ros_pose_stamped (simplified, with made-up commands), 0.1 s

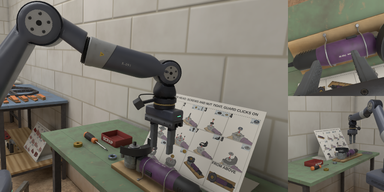R 610 -49 151, 0 -1 -100, -41 91 -1, 54. Camera 348 -617 411, 32 93 -17, 95 -32 6
pose: {position: {x: 0.6102, y: -0.0490, z: 0.1513}, orientation: {x: -0.207, y: 0.978, z: -0.005, w: 0.001}}
gripper: {position: 0.0535}

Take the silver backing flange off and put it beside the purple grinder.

pose: {position: {x: 0.5972, y: 0.0029, z: 0.1553}, orientation: {x: -0.207, y: 0.978, z: -0.002, w: 0.003}}
